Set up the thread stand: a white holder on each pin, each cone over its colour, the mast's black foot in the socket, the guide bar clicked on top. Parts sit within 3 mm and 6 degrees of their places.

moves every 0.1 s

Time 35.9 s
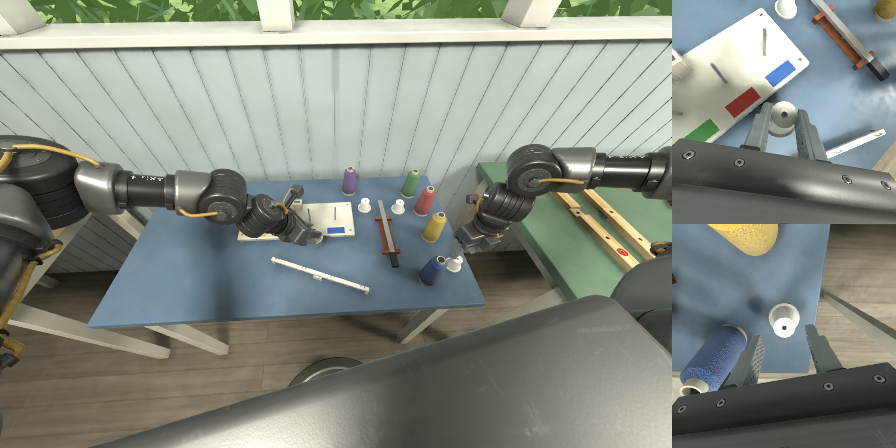C551 R592640336500600501595500531050e639545309 L482631351545579541568499427028e398549308 E486552

L452489526501490500500
L452489526501490500500e474490486
L451489526501490500500e476490486
L451490526501490500500e478491486
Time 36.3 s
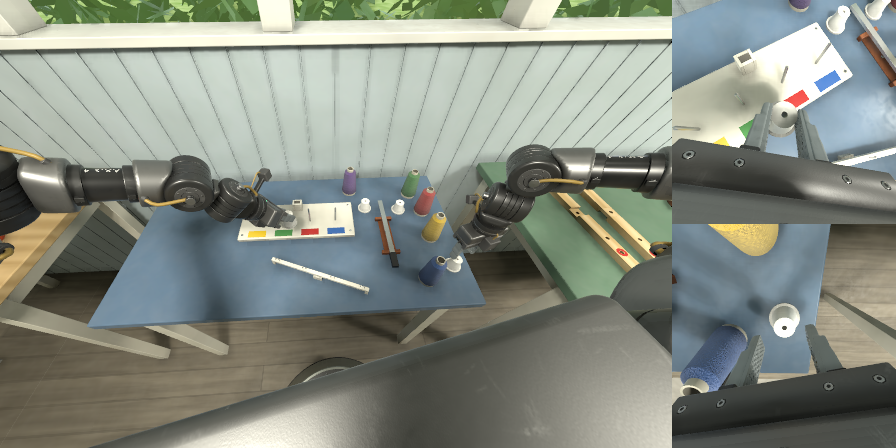C551 R592641336500600501595499531050e639545309 L461627362539578548578500438028e386545302 E486552

L451491525501490500500
L450492525501490500500
L450495524501490499500
L452499523501490499500
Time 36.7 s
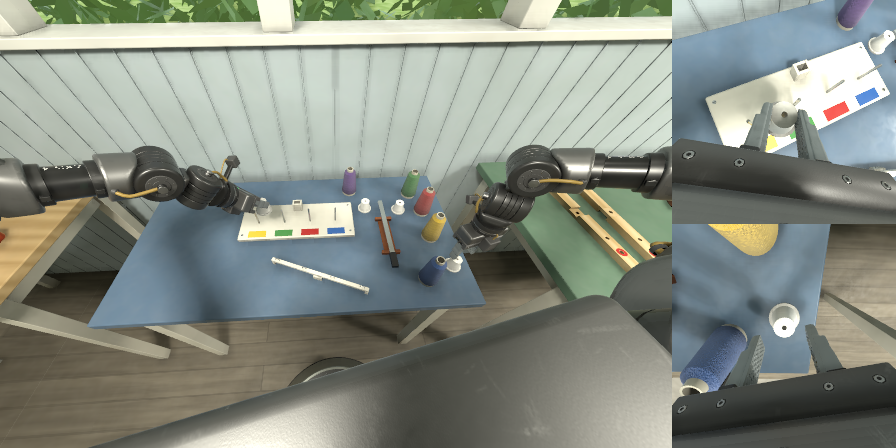C551 R592641336500600501595499531050e639546309 L440624372532577554586500449028e378544296 E486552

L464506517501492499500
L478510511501495500500
L491508505
hold
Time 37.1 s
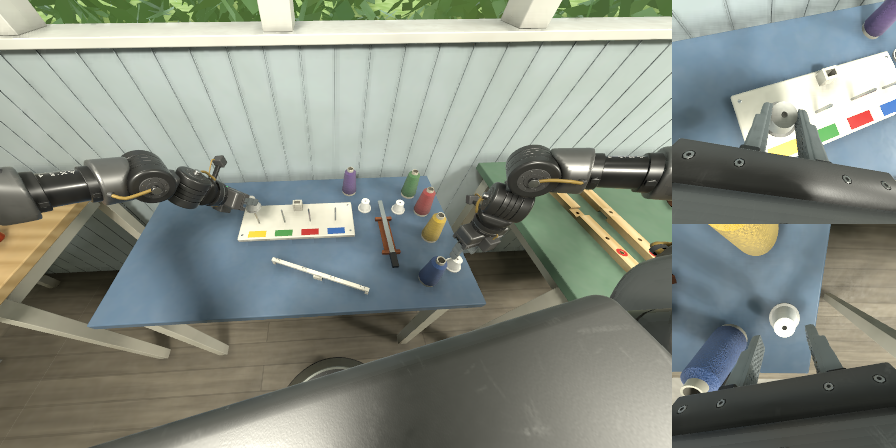C551 R592641336500600501595499531050e639546309 L432627376529577557589500455028e375547294 E486552

L500500500
hold
hold
R500510499 L499503497
R500519499 L499507495501500499500
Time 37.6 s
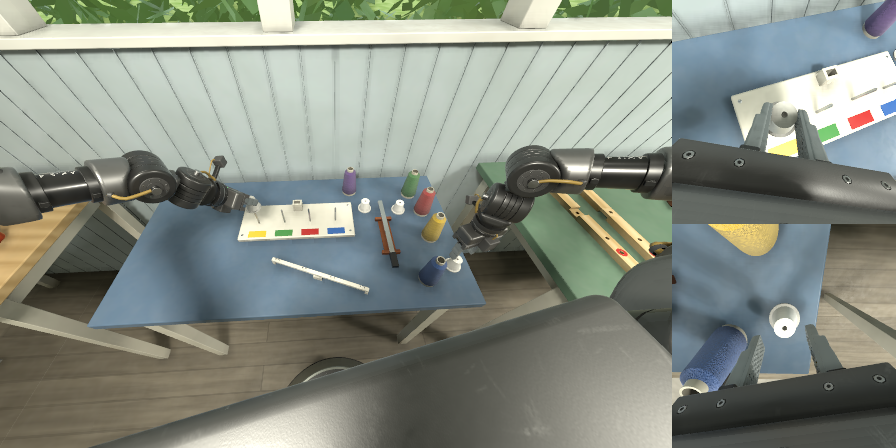C551 R592642336500600501595499531050e639546309 L432628376529577557589500455028e375547294 E486552

R501524499499499500500 L499511496
R500522500500499500466e498513503 L499515498e499506500
R500514500e500511500 L500525500e504515503
L500533500e507522505
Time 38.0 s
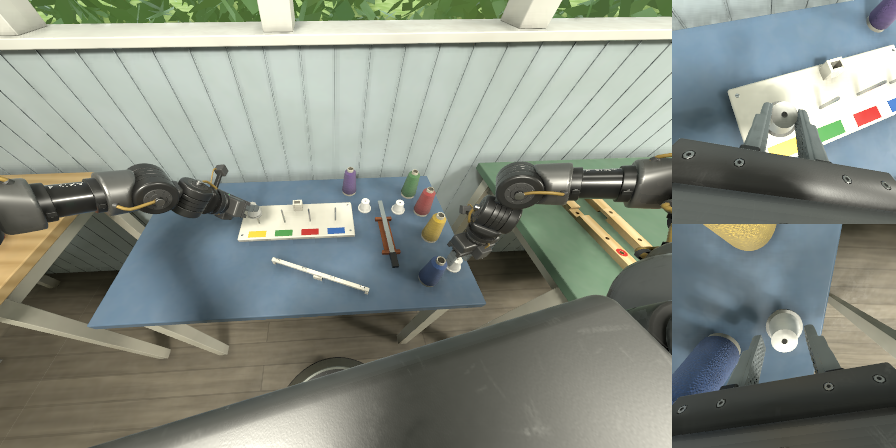C551 R592651336500600500595499531041e638551311 L432635375530576558589500455028e375552293 E486552

R500500500 L500533500e505524502
L499527499e504519501
L500517499
L500508500500500500522
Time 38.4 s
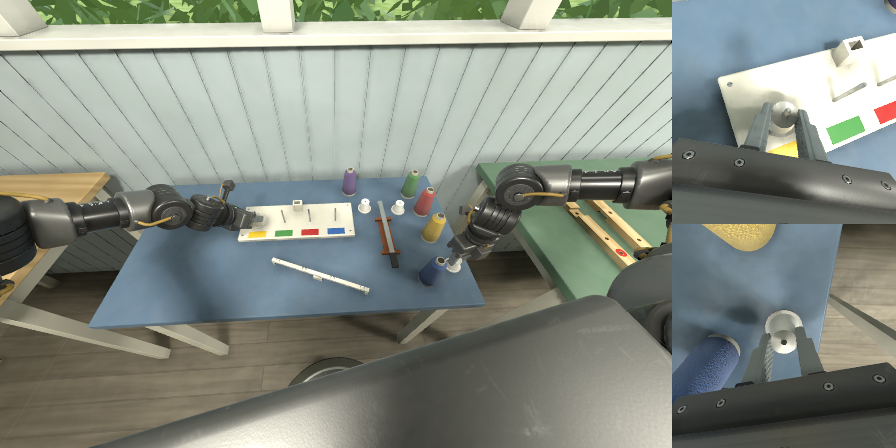C551 R592651336500600501595499531027e638551311 L432647375530576558589500455028e377560294 E486552

L500502500
hold
L500501500
hold
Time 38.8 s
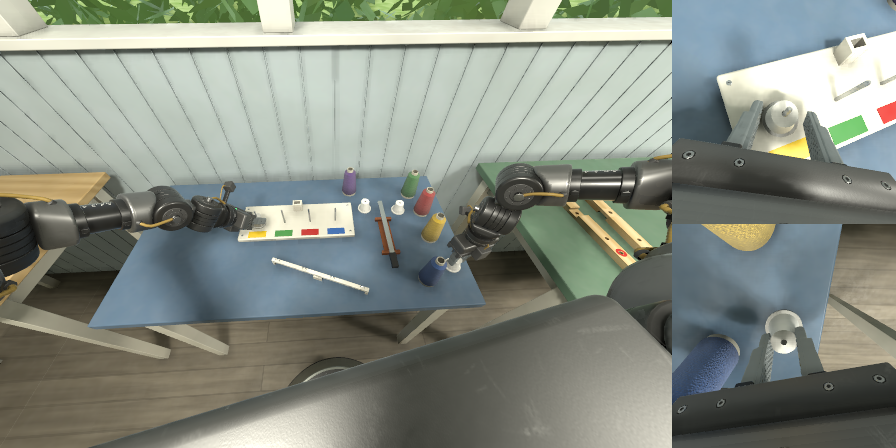C551 R592651336500600501595499531027e638551311 L432647375530576558589500455050e377561294 E486552

hold
hold
hold
R496492502 L499492500
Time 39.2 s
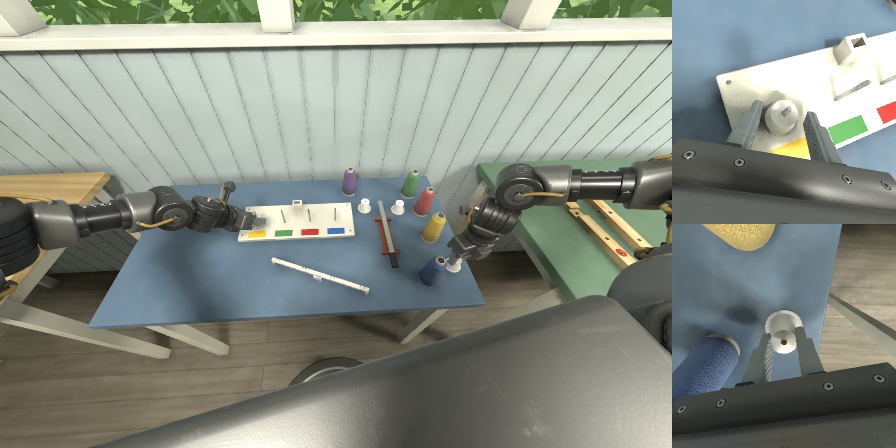C551 R592651336500600500595499531027e638551311 L432647375530576558589500455050e377561294 E486552

R491484505 L497483499
R478479511 L489473497
R466478518 L479469494
R457481523 L465477492
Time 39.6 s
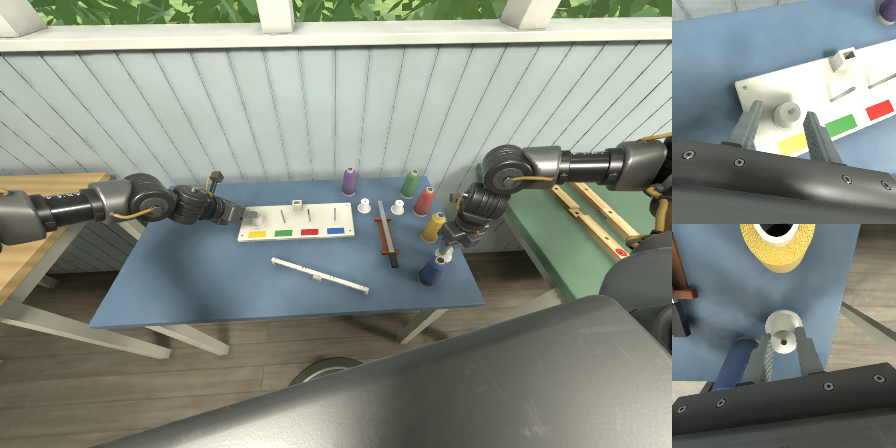C551 R581643342500600501595500531027e632548317 L425636373529576558589500455050e372554291 E486552

R454486524 L457491490
R453489524 L453500488
R454490524 L453503488
R454491523e457491528 L454504488e483499478
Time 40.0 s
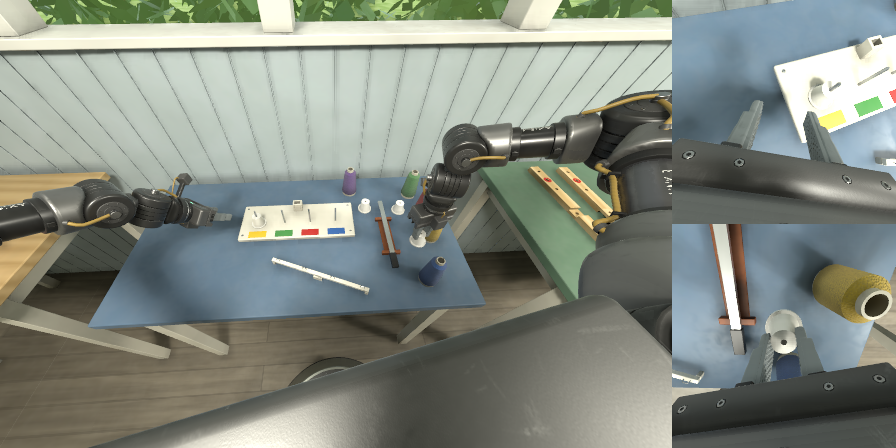C551 R562638351501600500595499531027e616544332 L406636368530576558589499455050e362552280 E486552

R454491522e457491525 L457504489
R453490522e454492523 L465503492
R453489522 L476503494
R453489521 L489503497
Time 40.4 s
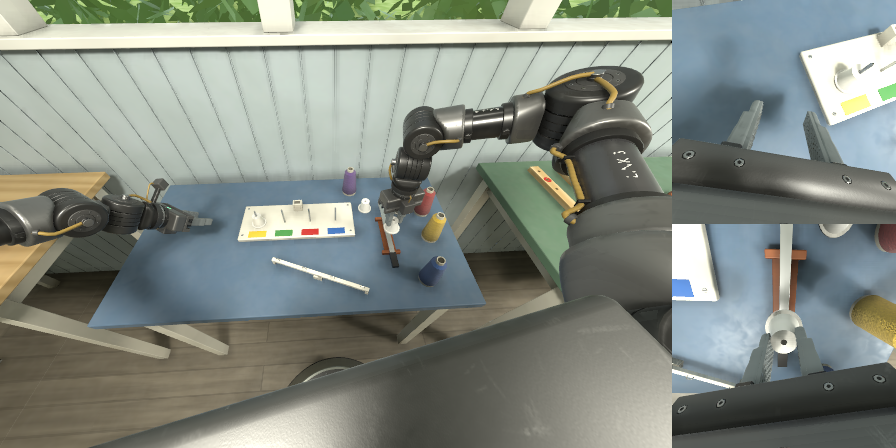C551 R542633361501600500595499531027e597541342 L393637365530576558589499455050e357551274 E486552

R454489520
R453488520e452487511
R453488520e449483508 L501499500
R452488520e447488506
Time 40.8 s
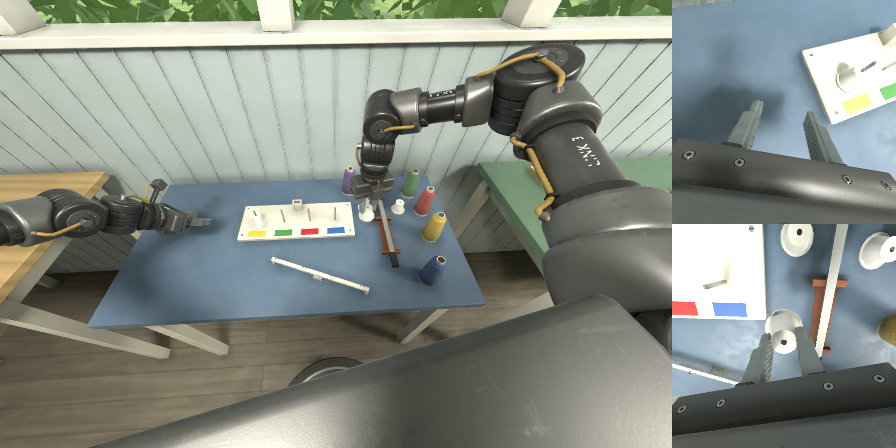C551 R522628369500600500595499531027e576536347 L393637365530576558589500455050e357551273 E486552

R452489520e450493503
R452493519
R455496519
R466501514
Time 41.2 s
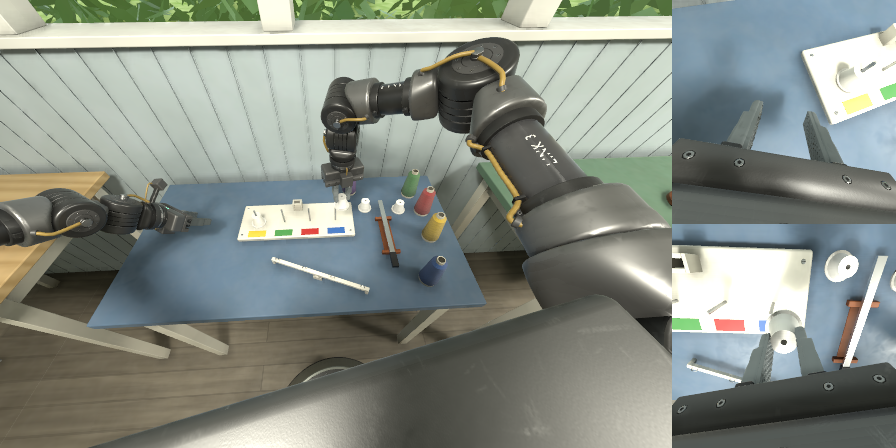C551 R502625377501600500595499531027e554534347 L393636365530576558589500455050e357551273 E486552

R478506509
R491506504
R498502501
hold
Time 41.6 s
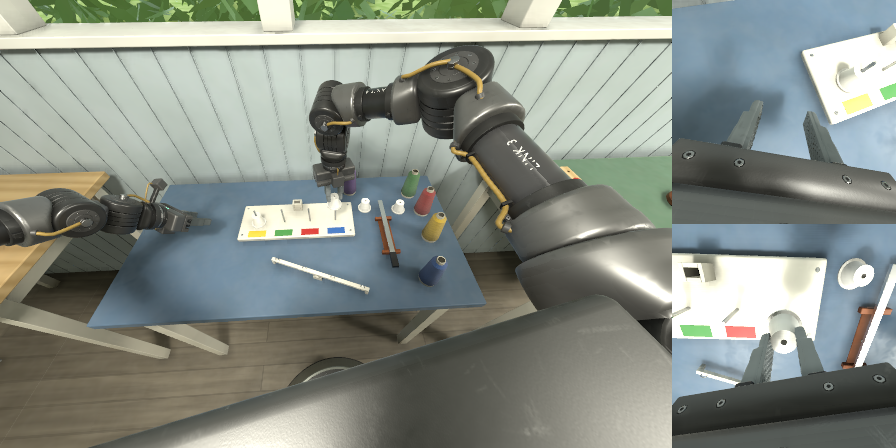C551 R498627378500600501595499531027e546537346 L393636365530576558589500455050e357551273 E486552

hold
hold
R502504500
R503508500
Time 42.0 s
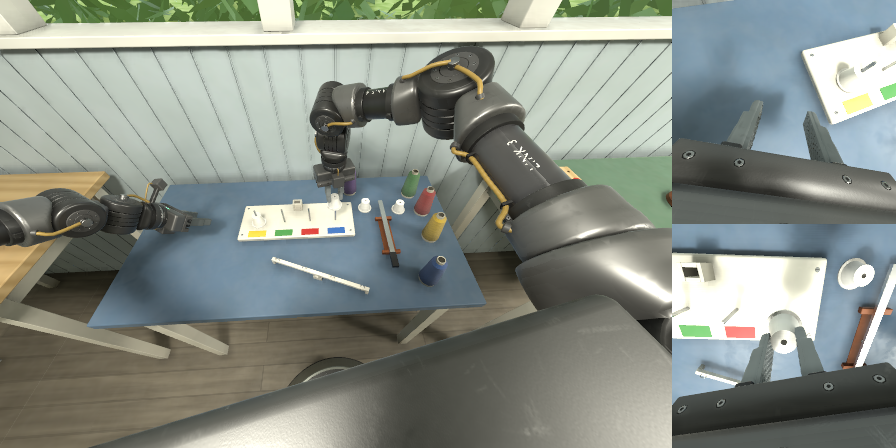C551 R499628379500600501595499531027e547537347 L393636365530576558589499455050e357551273 E486552

R503512499
R501515500
R500525500
R500533500
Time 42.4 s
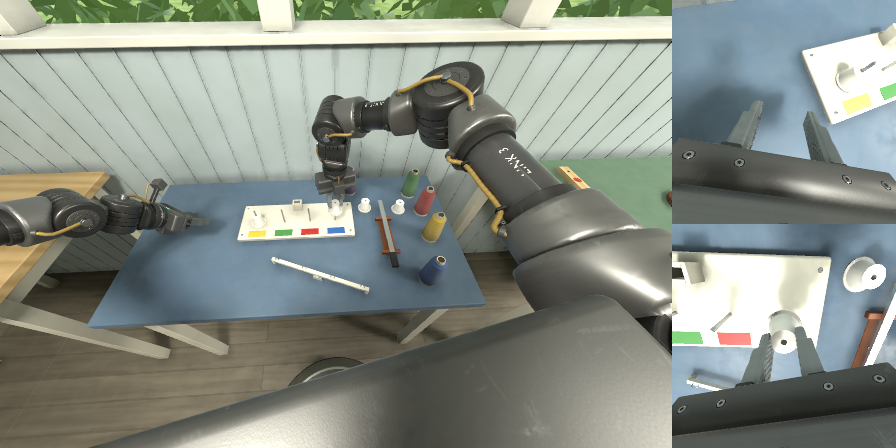C551 R499637378501600500595499531027e546542347 L393636365530576558589500455050e357551273 E486552

R501534499
R500526500
R500516500
R500508500500500500523
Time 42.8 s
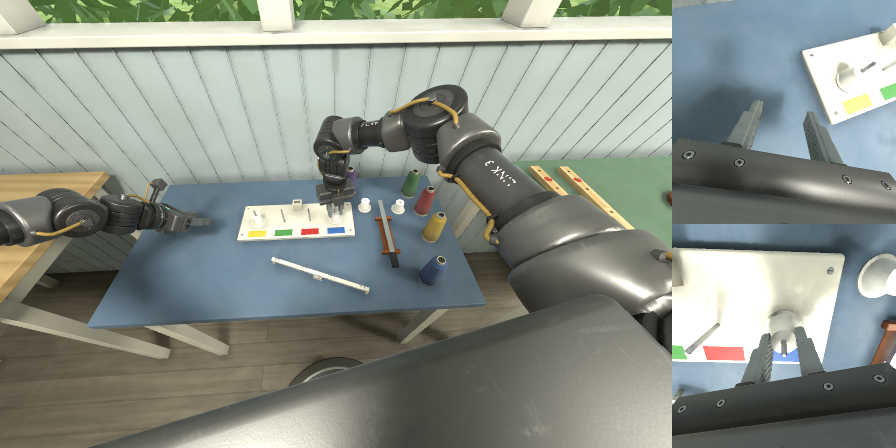C551 R499646378500600500595499531027e545550347 L393636365530576558589500455050e357551273 E486552

hold
hold
hold
hold
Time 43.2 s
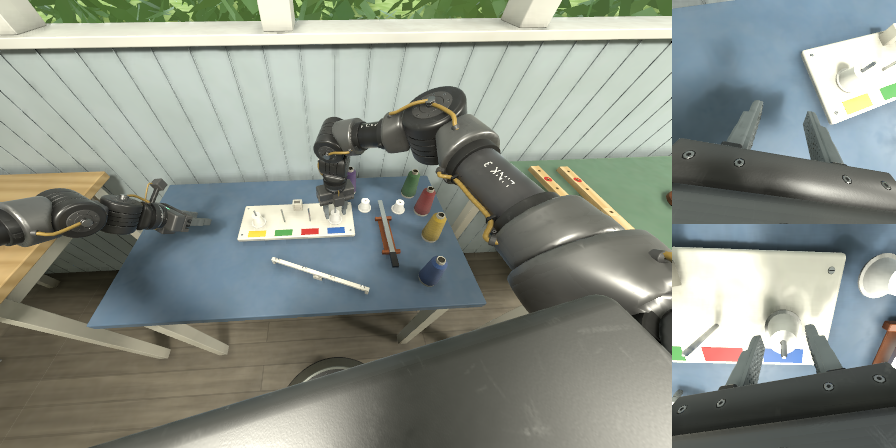C551 R499647378500600500595499531050e544550347 L393636365530576558589500455050e357551273 E486552

R500500500
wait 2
R501491500501501500500
R502480501502502500500
R507467503505505500500
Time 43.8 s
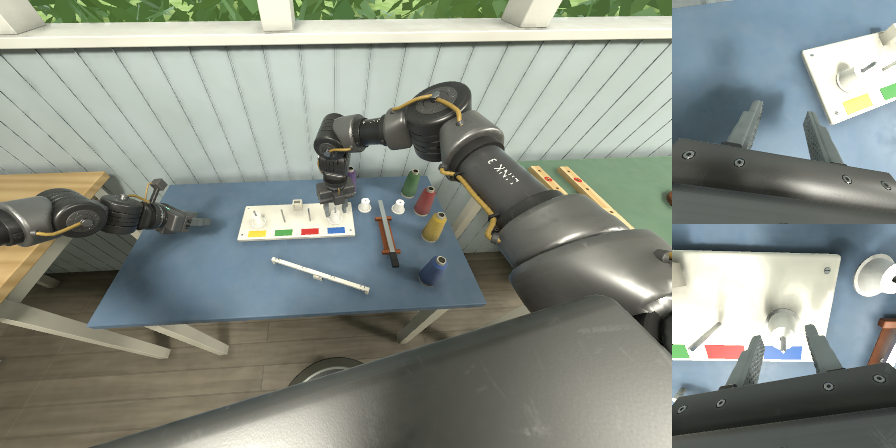C551 R500643378501600502595499530050e546548347 L393637365530576558589499455050e357551273 E486552

R515461505508509499500
R529468508510510499500
R541482511511511499500
R548497514511511499500e541492500
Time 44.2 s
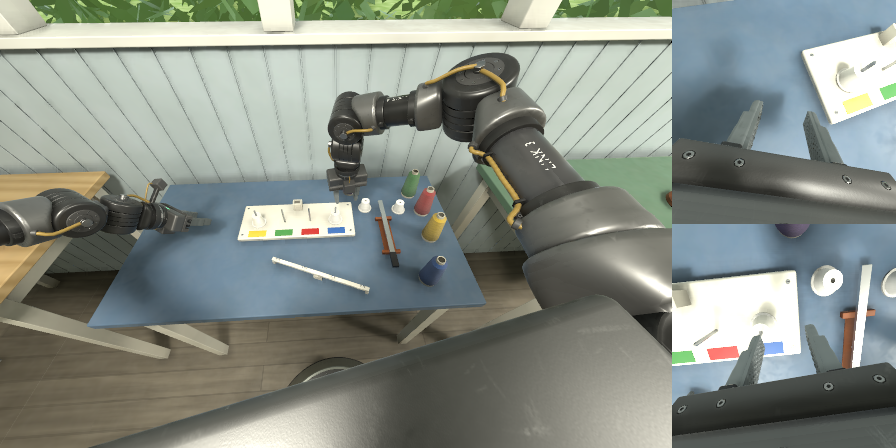C551 R511631382503599515599495516050e560539348 L393636365530576558589499455050e357551273 E486552

R550505515511511500500
R550508515510510500500
R550508515511510500500
R550509515511511501500
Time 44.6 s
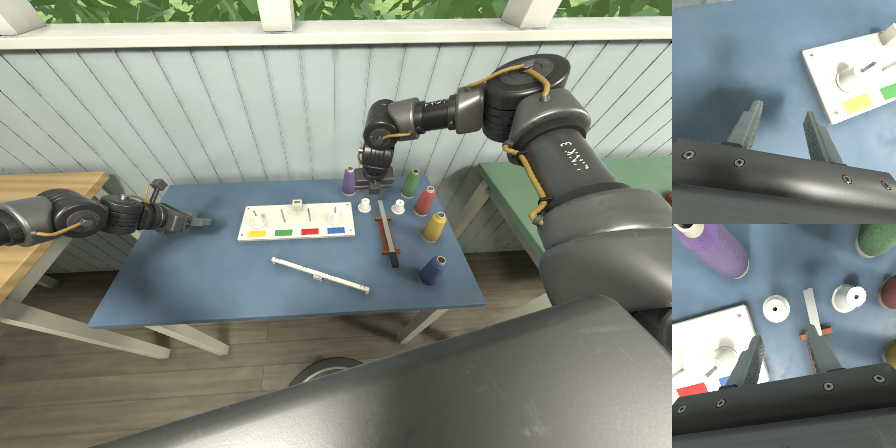C551 R532633388506595530600493500050e577539347 L393637365530576558589499455050e357551273 E486552

R550510514512511502500
R549511513512510502500e539507490
R547513511511509502500
R536511508509507502500
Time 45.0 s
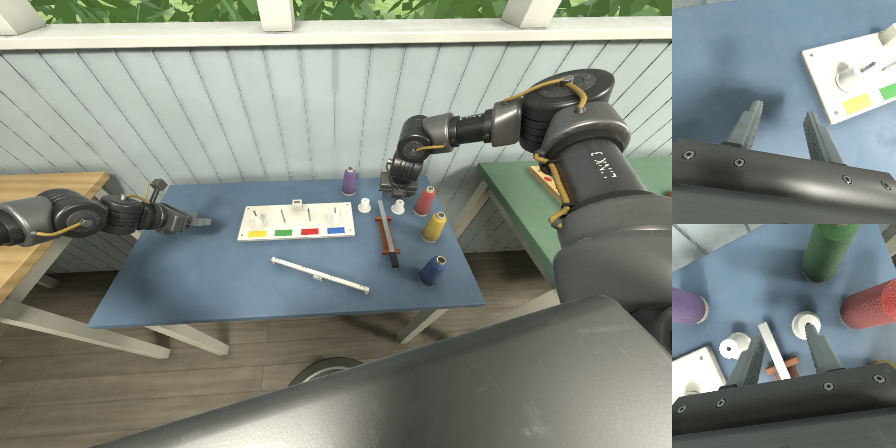C551 R552638394509589544599498484050e593543343 L393637365530576558589500455050e357551273 E486552

R524509504506505501500
R512504502
R504502500501501500500
R500500500
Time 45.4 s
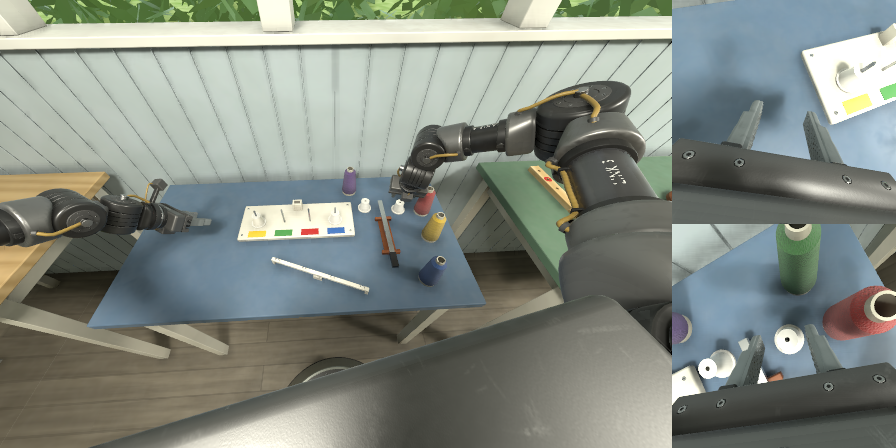C551 R559641395510587549598500479050e599546341 L393637365530576558589500455050e357551273 E486552

hold
hold
R500509500
R500519500
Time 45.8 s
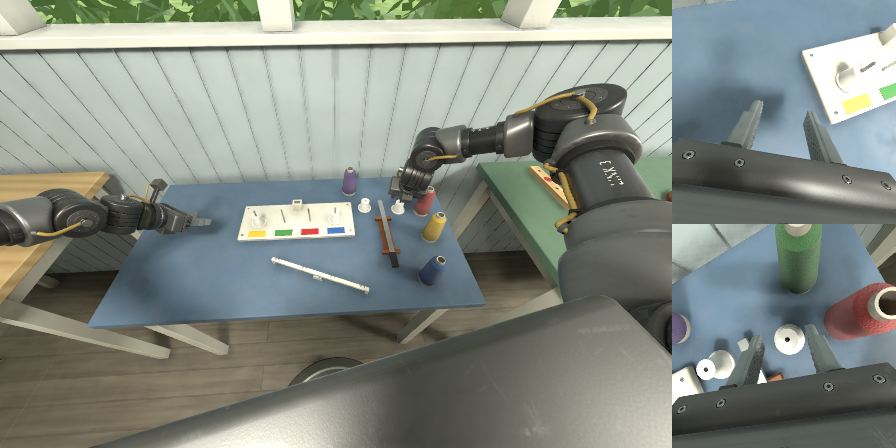C551 R559643395510587549598500479050e599547341 L393636365530576558589500455050e357551273 E486552

R501524499
R500521500500500500466
R500513499
R500505499
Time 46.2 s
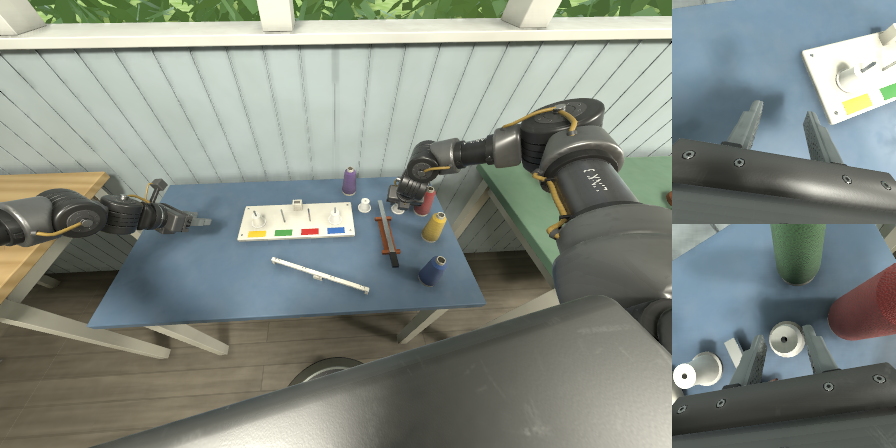C551 R559650395510587549598500479038e597552342 L393637365530576558589500455050e357551273 E486552

hold
hold
hold
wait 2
R497490500
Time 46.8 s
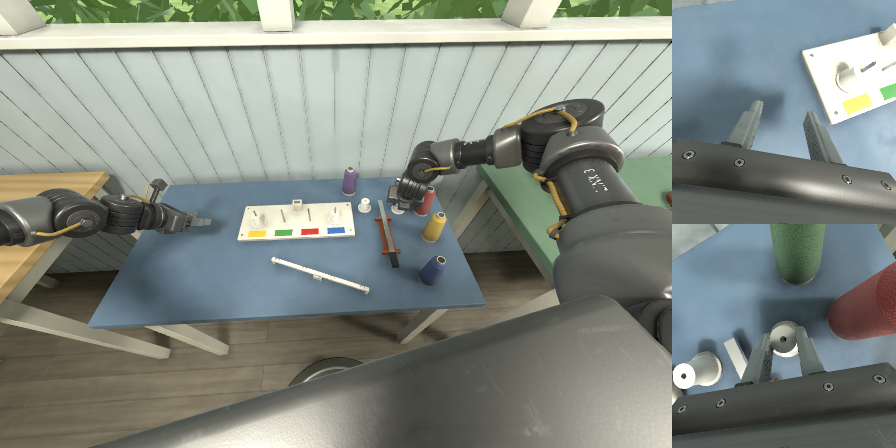C551 R559651395510587549598500479028e597552342 L393637365530576558589500455050e357551273 E486552

R492480499500499500500
R478473498500496500500
R463472495499494500500e478480508
R452474494499493500500
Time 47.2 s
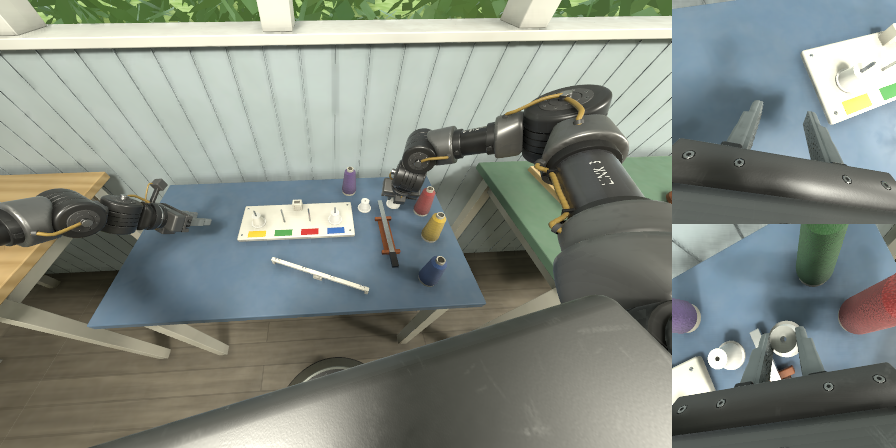C551 R550641394508587549599500484028e593546343 L393636365530576558589500455050e357551273 E486552

R449479493499492500500
R447482493499492500500
R447482492500492500500
R449482491500492500500
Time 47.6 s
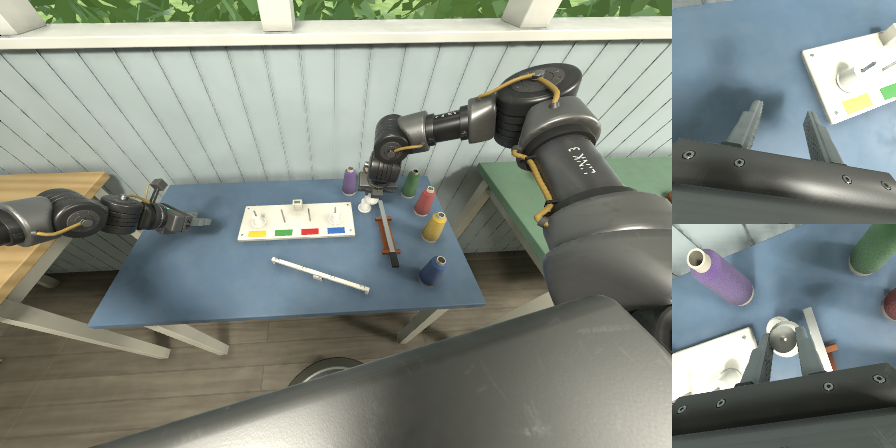C551 R528632391502587549600500496028e579541347 L393637365530576558589500455050e357551273 E486552

R449481490500492500500e463485503
R449481490500492500500
R447483489500492500500
R447487489500492500500
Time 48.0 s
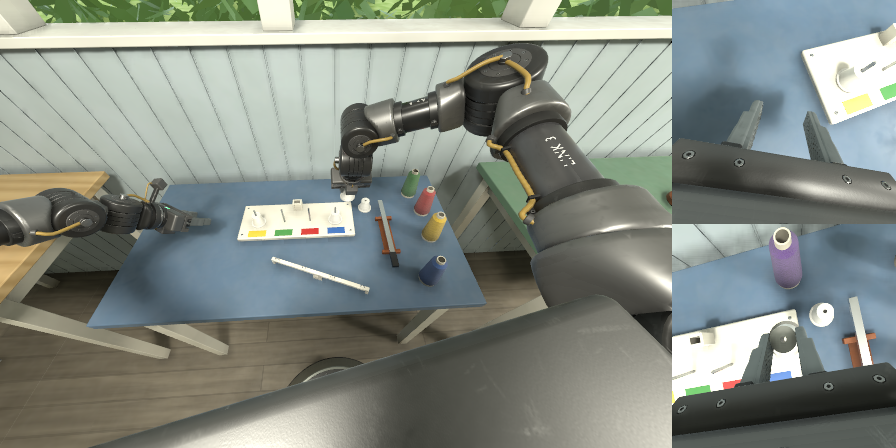C551 R507624387497587549600500507028e563536348 L393636365530576558589500455050e357551273 E486552

R447491489500492500500
R445495489500492501500
R445498489500492501500
R445500489501492500500e455502492
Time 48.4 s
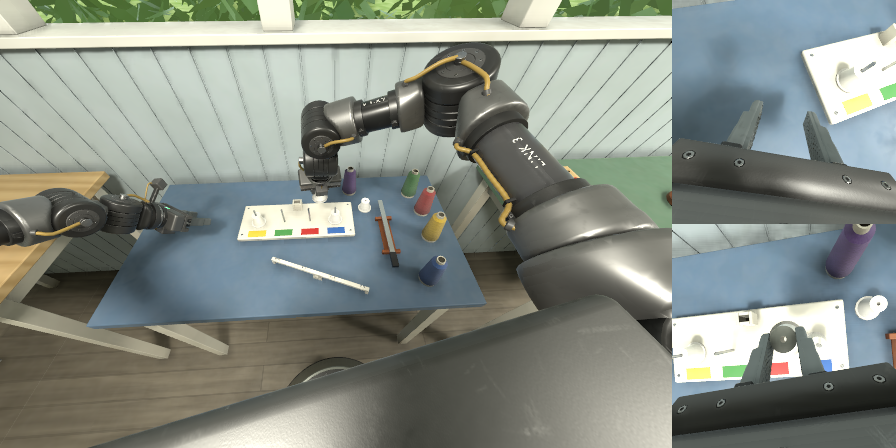C551 R484622382491587548598500519028e545536346 L393636365530576558589500455050e357551273 E486552

R445501490501492500500e454501489
R446505490501492501500
R449508490501493501500
R461510492
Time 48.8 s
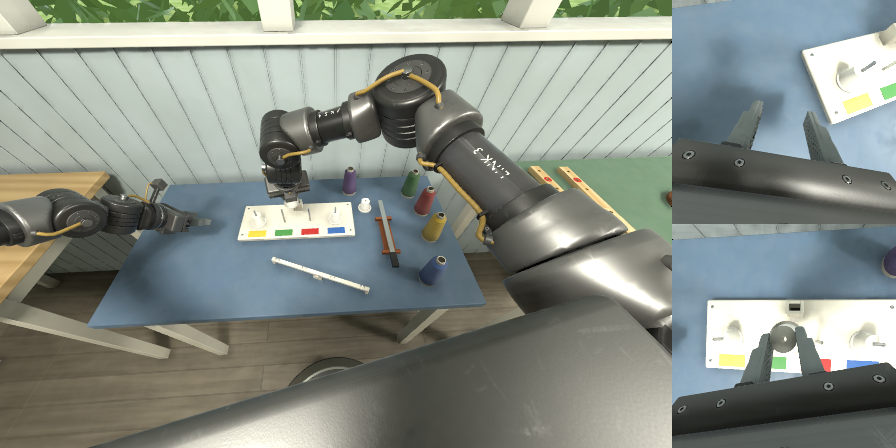C551 R461624378485587547596500530028e527539341 L393637365530576558589500455050e357551273 E486552

R475510496501498500500
R488506498
hold
R501500500
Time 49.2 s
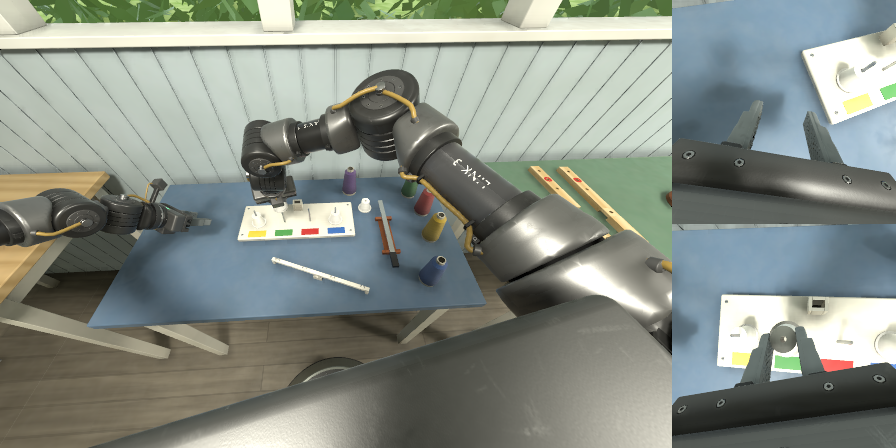C551 R454627376485586548595499531028e520542338 L393636365530576558589499455050e357551273 E486552

hold
hold
R500505500
R501511500
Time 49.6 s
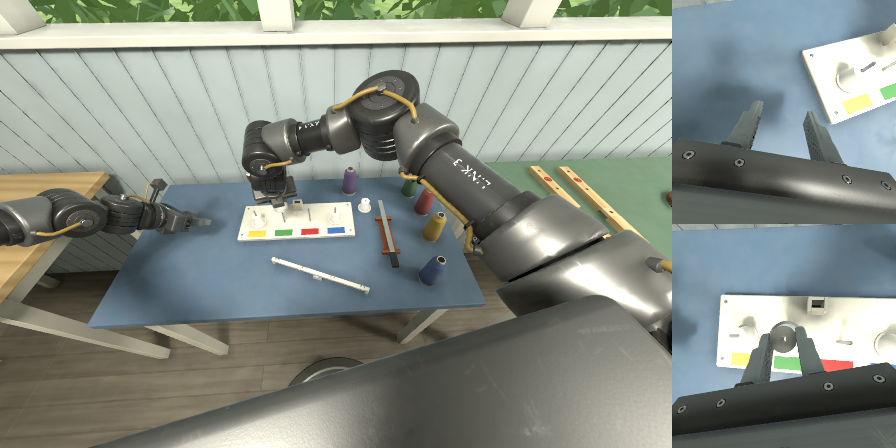C551 R454628377485586548595500531028e520542338 L393636365530576558589500455050e357551273 E486552

R501516500
R500519500
R500526500
R500531500
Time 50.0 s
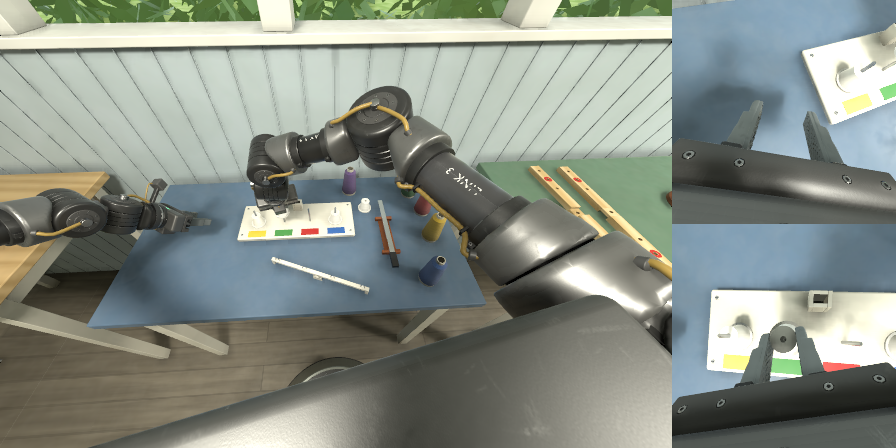C551 R454636377485587548595499531028e519548338 L393636365530576558589500455050e357551273 E486552

R500529500
R501522499
R501513499
R500507500499500500522
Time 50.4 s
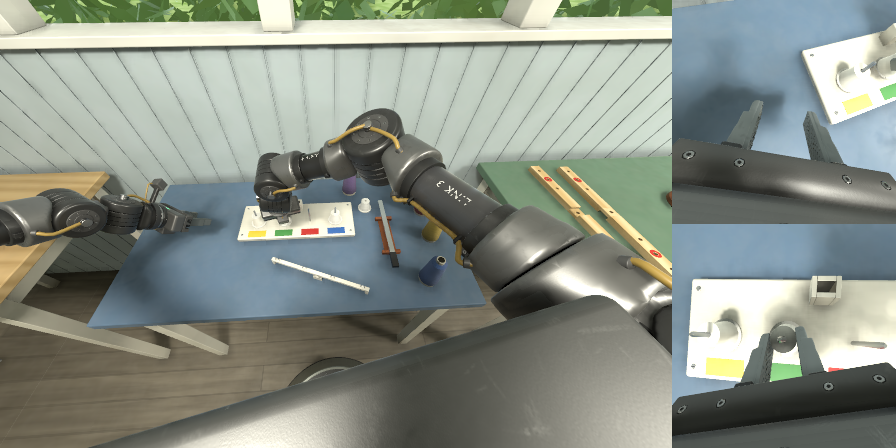C551 R454646376485586548595500531028e518555337 L393636365530576558589500455050e357551273 E486552

hold
R500501500500500500500
hold
hold
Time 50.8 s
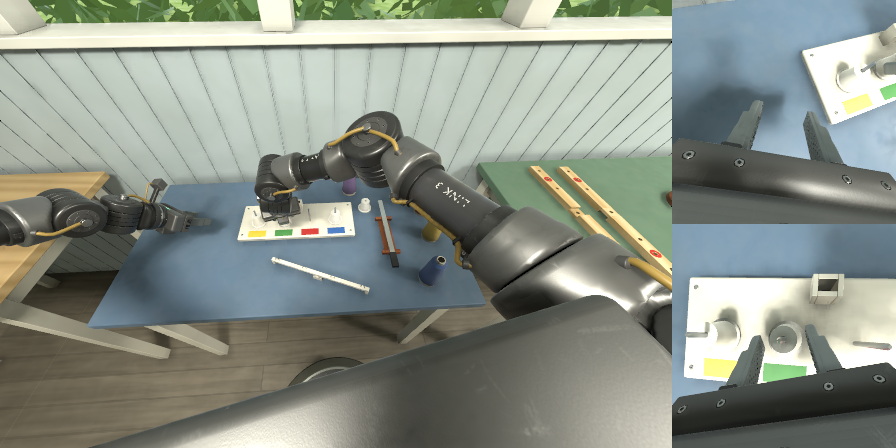C551 R454647377485587547595500531050e518556337 L393636365530576558589500455050e357551273 E486552

hold
R501489500499501500500
R502477500498502500500
R507462501497503500500
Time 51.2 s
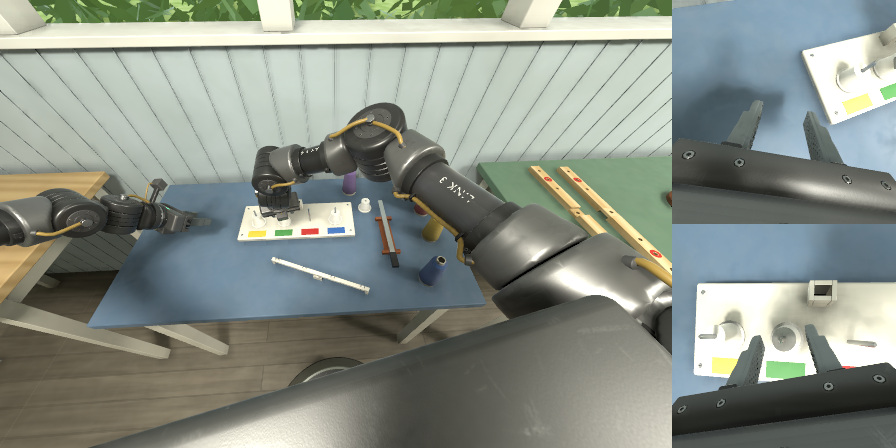C551 R455641376486588546596500530050e519553338 L393637365530576558589499455050e357551273 E486552

R514455502496504500500e512464506
R528458508495504499500e525467510
R540471511495504499500e536477513
R549491514495505499500e541489514
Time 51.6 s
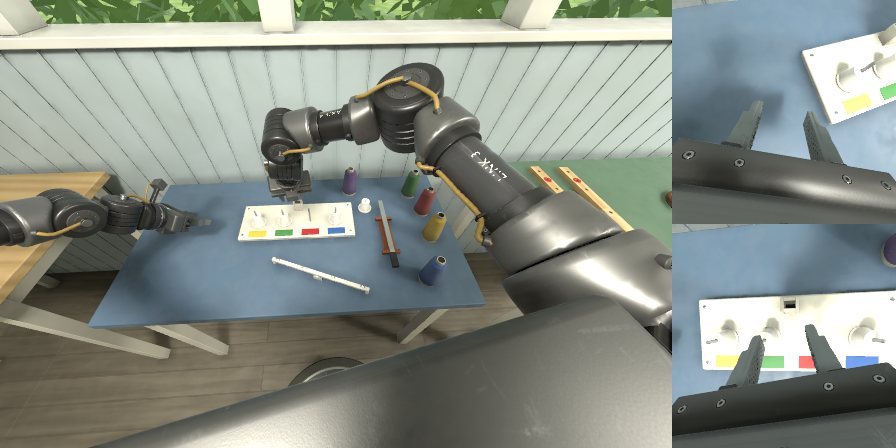C551 R468626380489590541597501524050e529541342 L393637365530576558589499455050e357551273 E486552

R552508515495505499500e542498512
R553517515495504499500
R552518514495504499500
R552513514495505499500
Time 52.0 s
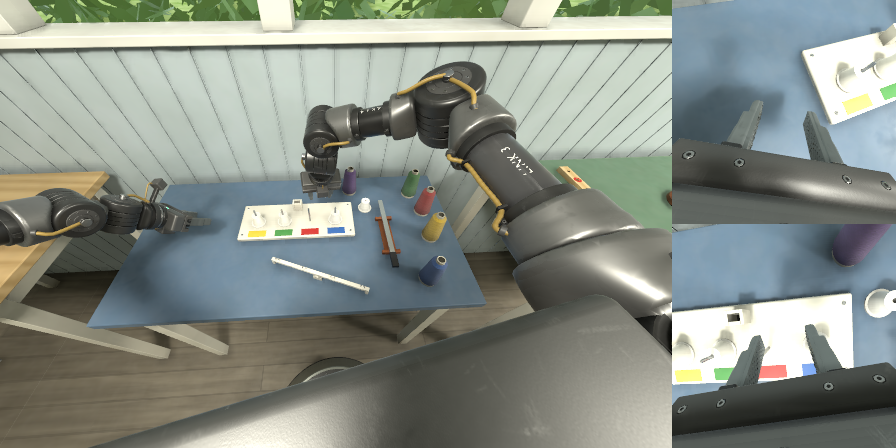C551 R490632386492593535598502517050e546541347 L393636365530576558589499455050e357551273 E486552

R555508515496505499500
R555505515496505499500
R555505515496504499500
R554508515495504499500
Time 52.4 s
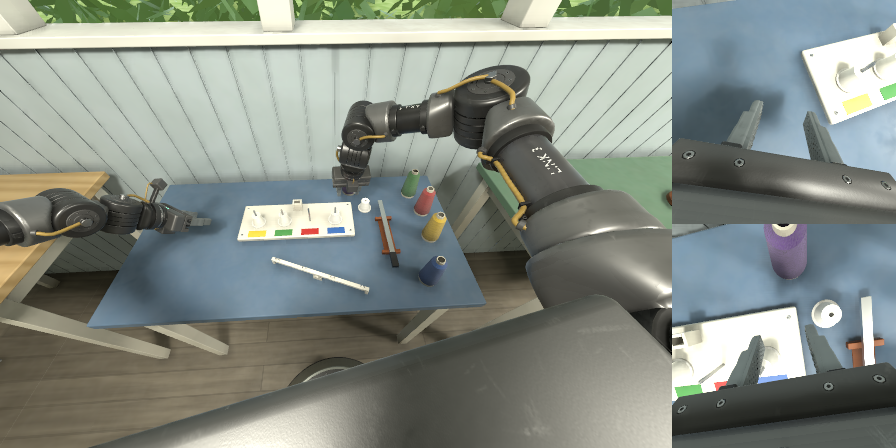C551 R513634393496595530599501511050e564543348 L393636365530576558589500455050e357551273 E486552

R550511514496504499500
R538515511497504499500e518506499
R524515506498503499500
R511510503
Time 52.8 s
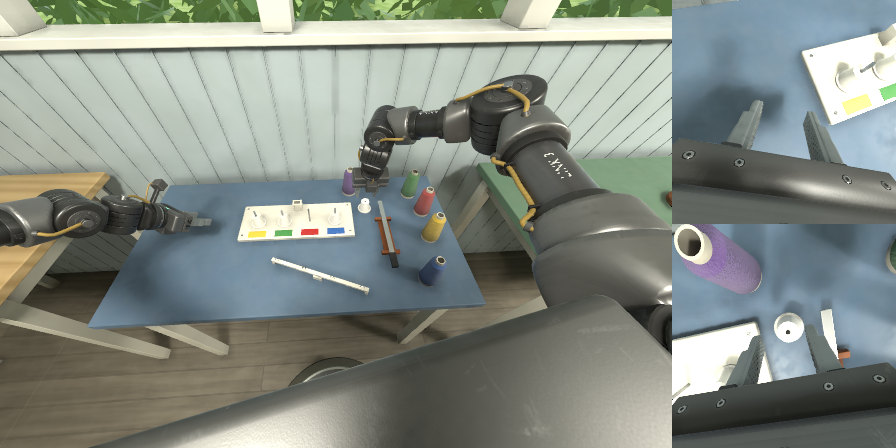C551 R527641397498597526600500506050e573546348 L393637365530576558589500455050e357551273 E486552

hold
hold
hold
hold
R500509499
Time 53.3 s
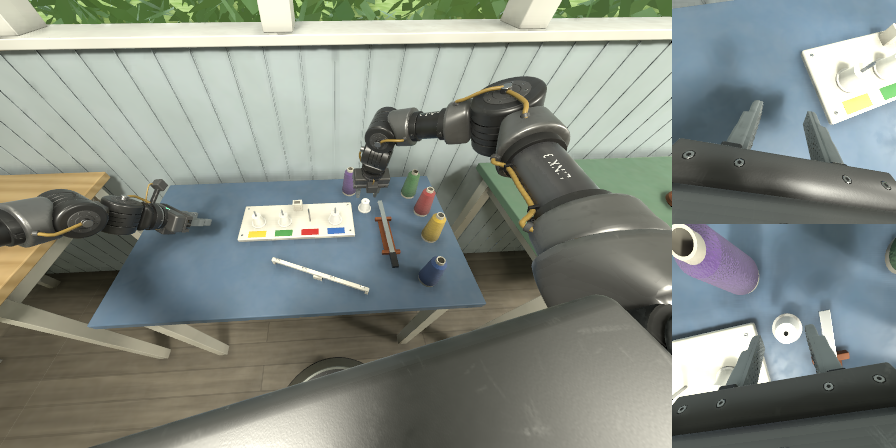C551 R527641397498597526600500506050e573547348 L393637365530576558589500455050e357551273 E486552

R500518499
R501523499
R500521501500500500466
R500514500
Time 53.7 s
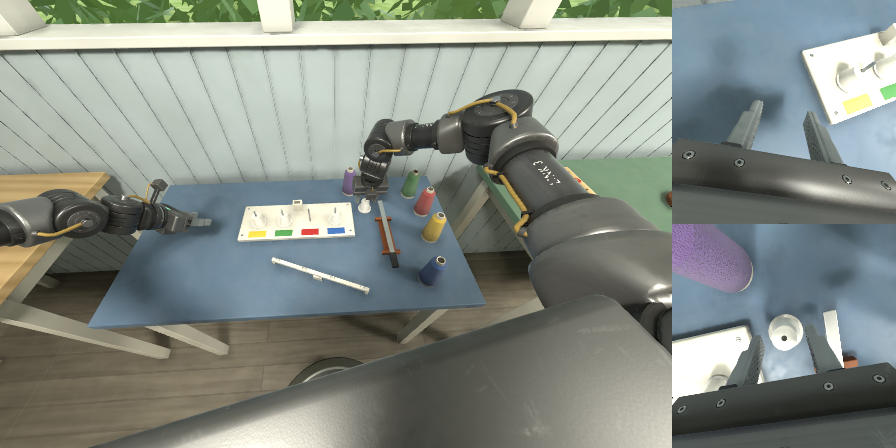C551 R527650397499597526600500506050e572552348 L393637365530576558589500455050e357551273 E486552

R500505500
hold
hold
hold
R500500500
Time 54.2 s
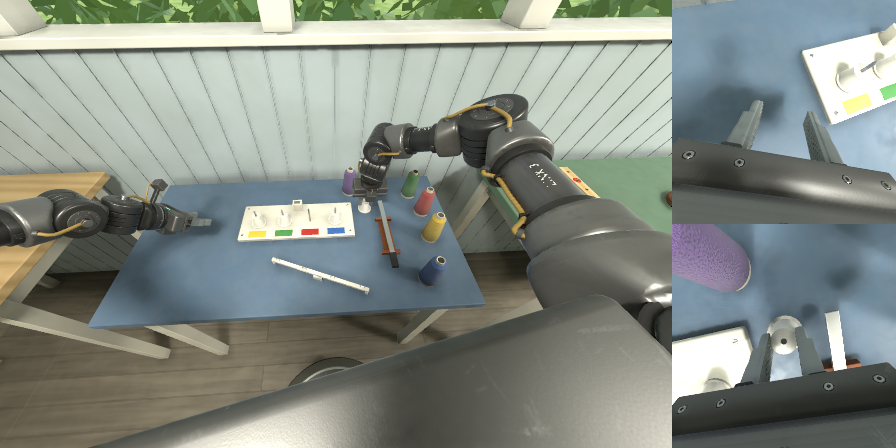C551 R527651397499597526600500506028e571553348 L393637365530576558589500455050e357551273 E486552

hold
hold
R498491499
R493482499
R481473498
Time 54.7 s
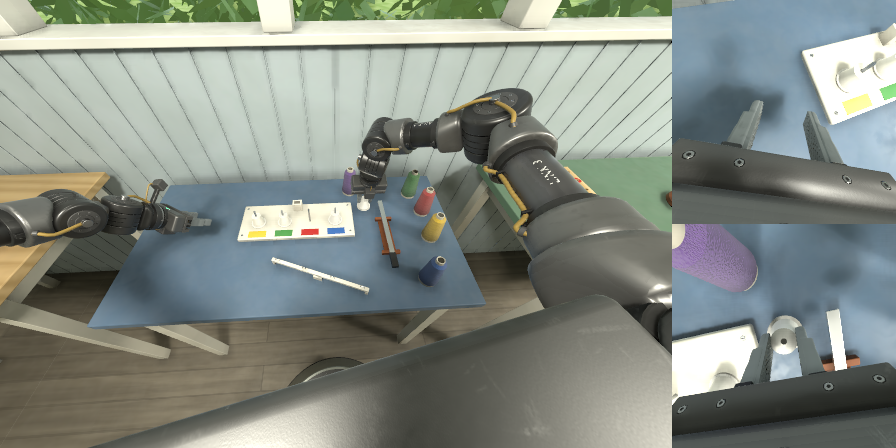C551 R525646396498597526600500506028e571551348 L393637365530576558589500455050e357551273 E486552

R469469495
R459469493
R454472493
R454476491
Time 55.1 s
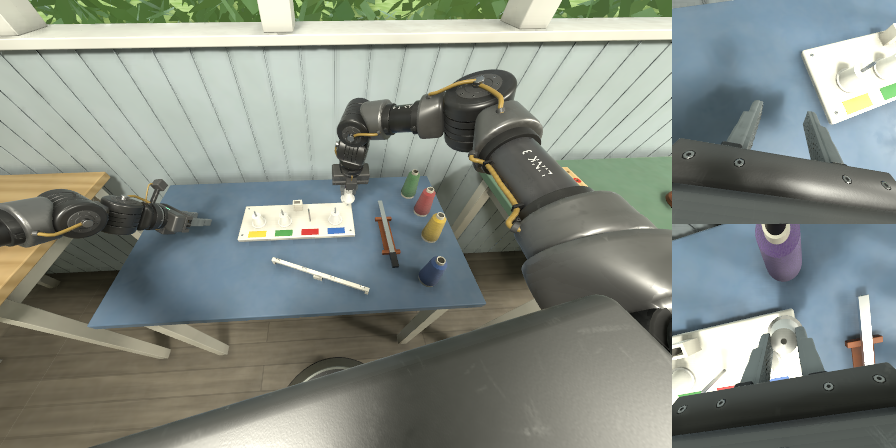C551 R508634394499597526600500506028e560544348 L393637365530576558589500455050e357551273 E486552

R453477489e460486496
R455481484e462486494
R455484478
R456490473
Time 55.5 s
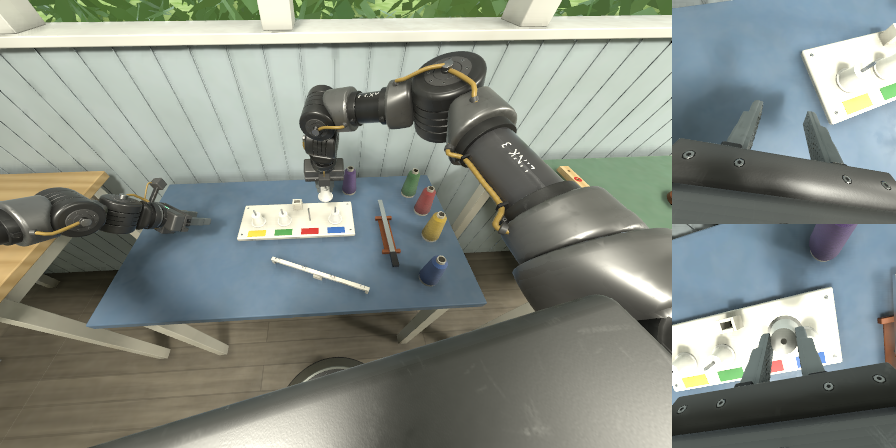C551 R489625386499597526600500505028e544538346 L393636365530576558589500455050e357551273 E486552

R459495472
R469502478
R481507486
R492506494
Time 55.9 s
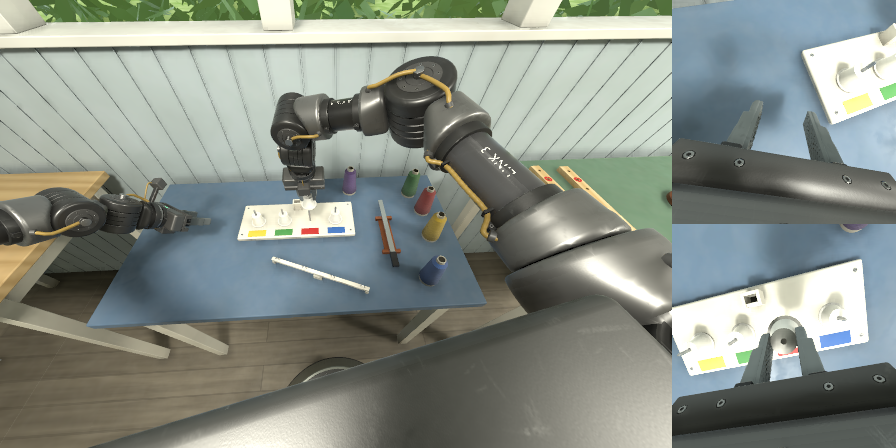C551 R477626378499597526600500506028e533539343 L393636365530576558589499455050e357551273 E486552

R498503498
hold
hold
hold
R500505500
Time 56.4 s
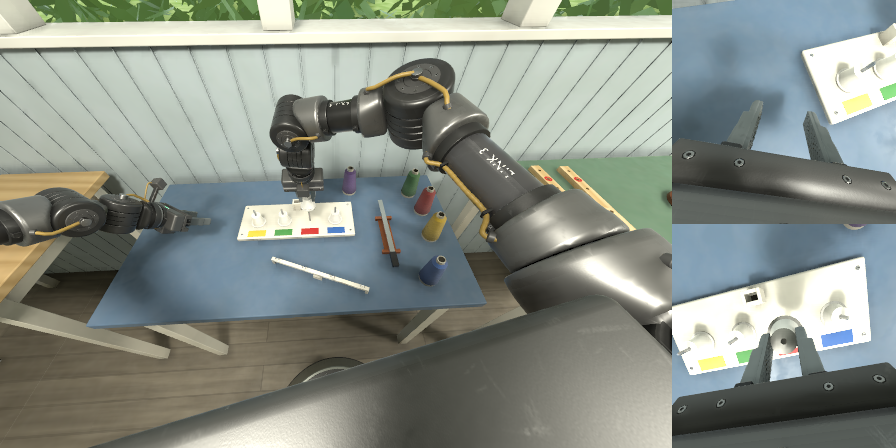C551 R477627378499597526600500506028e532539343 L393636365530576558589500455050e357551273 E486552

R500511500
R500516500
R500518500
R500525500
